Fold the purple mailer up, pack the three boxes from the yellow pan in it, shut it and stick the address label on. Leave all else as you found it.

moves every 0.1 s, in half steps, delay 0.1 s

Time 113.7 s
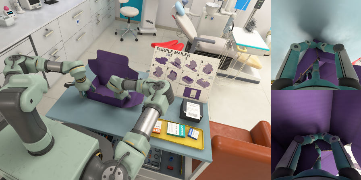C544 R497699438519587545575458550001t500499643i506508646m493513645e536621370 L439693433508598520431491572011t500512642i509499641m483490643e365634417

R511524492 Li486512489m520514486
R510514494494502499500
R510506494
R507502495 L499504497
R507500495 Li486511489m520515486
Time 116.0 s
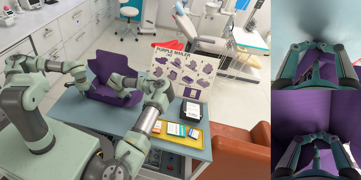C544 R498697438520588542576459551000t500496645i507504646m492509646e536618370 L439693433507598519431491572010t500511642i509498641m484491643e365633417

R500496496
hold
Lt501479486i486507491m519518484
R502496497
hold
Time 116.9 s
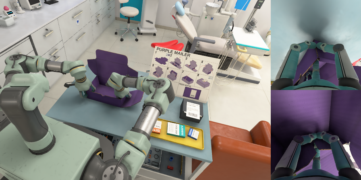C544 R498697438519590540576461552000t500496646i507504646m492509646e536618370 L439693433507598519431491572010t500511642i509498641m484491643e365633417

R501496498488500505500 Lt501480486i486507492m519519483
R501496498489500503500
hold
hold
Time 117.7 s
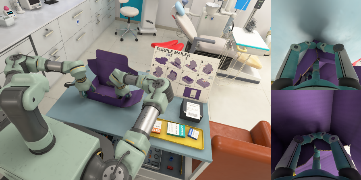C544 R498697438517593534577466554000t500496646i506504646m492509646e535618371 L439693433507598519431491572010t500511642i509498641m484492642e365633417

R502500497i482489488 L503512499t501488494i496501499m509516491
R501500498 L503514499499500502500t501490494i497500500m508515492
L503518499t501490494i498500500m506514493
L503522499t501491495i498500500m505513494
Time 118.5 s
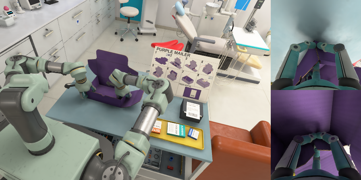C544 R498697438517592534577466554000t500496645i506504646m492509646e535619371 L439696433507598519431490572009t500512642i507498639m485491642e366635417

L503520499i497501500m507506497
Lt500494498i496501499m507505497
hold
Rt500509495i488492492m512491493
hold
Lt500491496i492503497m510506495
L503512499t500483490i484508489m519512488
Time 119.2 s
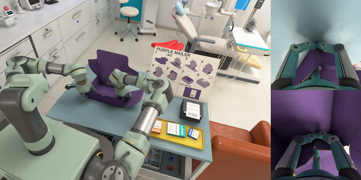C544 R498697438517592534577466554000t500495646i506504646m492509646e535619371 L440697433507598520431490572008t500512642i507498639m485491641e366636418

Rm512490492 L501510498t500482489i482509487m521513486
R501498498
L500506500
hold
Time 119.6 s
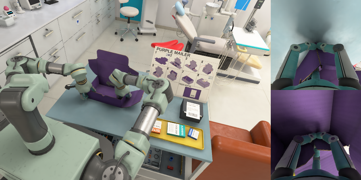C544 R498697438517593534577466554000t500495646i506504646m492509646e535619371 L439697433507598519431490572006t500510642i506497639m486492641e366636418

L500504500
L500502500
hold
L500500500
L499500497
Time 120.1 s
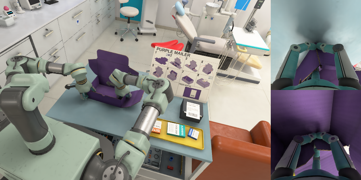C544 R498697438517593534577466554000t500495646i506504646m492509646e535619371 L439697433506598519431491572006t500510642i506497639m486491641e366636417

L499500497
hold
Lt500485491i483511487m521512486
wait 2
Rt500505497i494496496m506495496
Rt500501500i499500500m501500500
Rt500499500i501501500m499501500
Rt500497500i502501500m498501500
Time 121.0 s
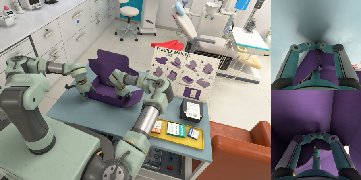C544 R498697438517593534577466554003t500494646i507505647m490509647e535619371 L439697433506598519431491572006t500510642i506497639m486491642e365635417

Rt500496499i503502499m497501499
Rt500491500i506503500m494502500 Li483512486m521511485
Rm494501500
Rt500494501
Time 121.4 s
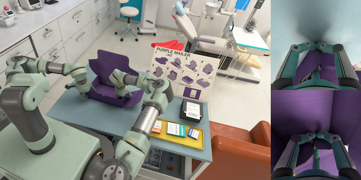C544 R498697438517593534577466554013t500487646i511507646m487511646e535619371 L439697433506598519431491572006t500510642i506497639m486491642e365635417

Ri502501500m495500500
Rt500497501m495499501
Rt500497501i501500500
R500498496t500497501
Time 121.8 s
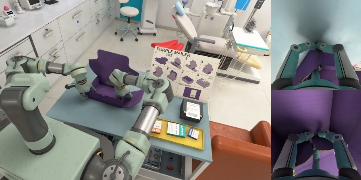C544 R498697438517592534577466554018t500485646i514509646m484510646e535619371 L439697433506598519431491572006t500510642i506497639m486491642e365635417

R500496496t500497501m496500501
Rt500497501
R499482493t500497501
R496462486
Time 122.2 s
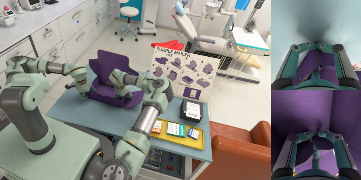C544 R498697438517593534577466554021t500483647i514508647m482510646e535618370 L439697433506598519431491572006t500510642i506497639m486491642e365635417

R493436480t500501500i499499500m501500500
R490422476t500506497i495497497m507497497
R489410478t500501500i501500500m504499500
R491402479m503499500 Li484513486m522510485
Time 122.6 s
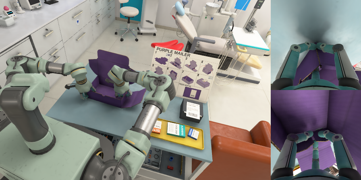C544 R496686435517592534577466554016t500485646i512507645m483509646e536609368 L439697433506598519431491572006t500510642i506497639m486491642e365635417

R494414483t500498501m501500501
R497446489i501501501
hold
hold
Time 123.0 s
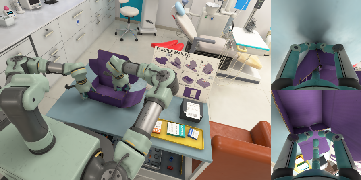C544 R495673432517593534577466554018t500483647i515508647m485508647e535602365 L439697433506598519431490572006t500510642i506497639m487491642e366635417

hold
hold
R485496506500486504500t500505500i495497500m504498500
R473494512501472510500
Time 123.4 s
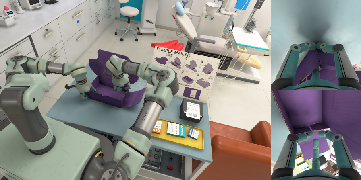C544 R494673432516593534576467556017t500484647i514508647m486508647e535602365 L439697433506598519431491572006t500510642i506497639m487491642e366635417

R462492518502460513500t500505500i495497500m504498500
R461492517502458513500t500505500i495497500m505497500
R460492519502458513500t500505500i495497500
R460492519504458514500t500505500i494497500m505497500
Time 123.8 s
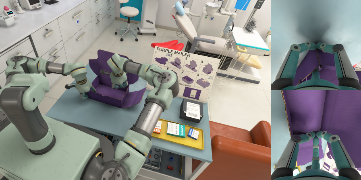C544 R487672436500593537562471573003t500491647i508504647m491505647e537605366 L439697433506598519431491572006t500510642i506497639m487491642e365635417

R460494519504458514500t500505500i496498499m505497500
R461492520504458514500t500503498i495497497m504498498
R461492520502458513500t500505498i492495496m506496497
R461492521502458513500t500506497m506496496
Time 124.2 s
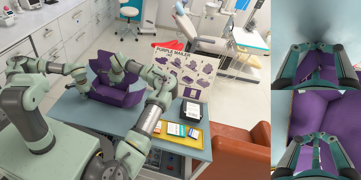C544 R479671440482592536543474587000t500493647i506504648m493504647e537610367 L439697433506598519431491572006t500510642i506497639m487491642e366635417

R460494519502458513500m506497497 Lt500486492i484514485m522510485
R459492521503458515500i493496496
R460492519503458515500
R456494521504460514500
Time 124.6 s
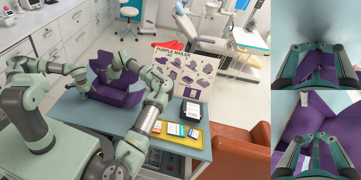C544 R471670444465589530520476595000t500493647i506504648m493504647e534616370 L439697433506598519431491572006t500510642i506497639m487492642e366635417

R441502527506468515500t500505498
R425512536509480517500
R408520545512490520500i494496496
R407524544513496521500t500504497
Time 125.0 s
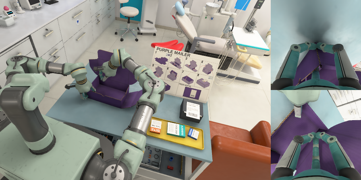C544 R458672451452583527508473596000t500493647i506504648m493504647e525624376 L439697433506598519431490572006t500510642i506498639m487492642e366635417

R435516530i494497496
R470506513
hold
Rt500504498
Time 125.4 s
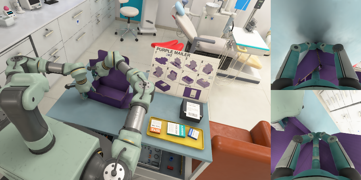C544 R449674456447579530509470595000t500493647i506504647m493504647e519628378 L439697433506598519431491572006t500510642i506498639m487492642e366635417

hold
Rm505497497
hold
R499504497502502501500
R496516495502506501500
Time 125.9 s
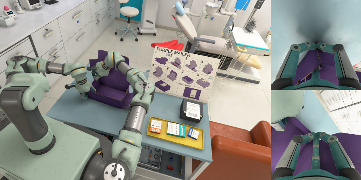C544 R449674456447579531510470595000t500493647i506504647m493504647e519629378 L439697433506598519431490572005t500510642i506498639m487492642e366635417

R493526496502508501500
R496522495
R499512497
R502504497
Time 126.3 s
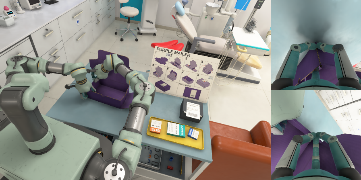C544 R448678455448579533513469594000t500493647i506504647m493504647e519631378 L439697433506598519431490572005t500510642i506498639m487492642e366635417

hold
hold
R502510497
R502522497
R502530497t500508496i488494493m510494494
